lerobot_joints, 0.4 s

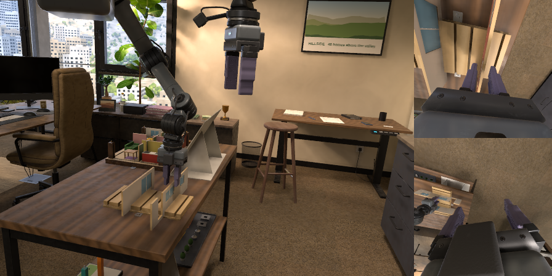R joints -33 127 9 125 -49 9 143, 367 -388 480, 0 0 -100, 0 -100 0, 94. L joints 34 9 -90 69 -54 -46 17, 279 -1 102, 0 0 -100, 89 -47 -1, 28. Torso joints 766. Base. Camera 143 -1060 544, 23 94 -25, 97 -22 5
{"right_j1.pos": -33.4, "right_j2.pos": 126.8, "right_j3.pos": 9.1, "right_j4.pos": 125.2, "right_j5.pos": -49.1, "right_j6.pos": 8.9, "right_j7.pos": 142.7, "right_grip.pos": 100, "left_j1.pos": 33.7, "left_j2.pos": 9.0, "left_j3.pos": -90.4, "left_j4.pos": 69.3, "left_j5.pos": -53.6, "left_j6.pos": -46.2, "left_j7.pos": 16.9, "left_grip.pos": 29, "t1.pos": 765.8, "forward.pos": 0.0, "left.pos": 0.0, "turn_left.pos": 0.0}

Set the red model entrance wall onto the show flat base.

{"right_j1.pos": -33.4, "right_j2.pos": 126.8, "right_j3.pos": 9.1, "right_j4.pos": 125.2, "right_j5.pos": -49.1, "right_j6.pos": 9.0, "right_j7.pos": 142.6, "right_grip.pos": 100, "left_j1.pos": 33.2, "left_j2.pos": 7.8, "left_j3.pos": -91.9, "left_j4.pos": 65.3, "left_j5.pos": -49.6, "left_j6.pos": -44.3, "left_j7.pos": 13.9, "left_grip.pos": 29, "t1.pos": 765.8, "forward.pos": 0.1, "left.pos": 0.1, "turn_left.pos": 0.0}
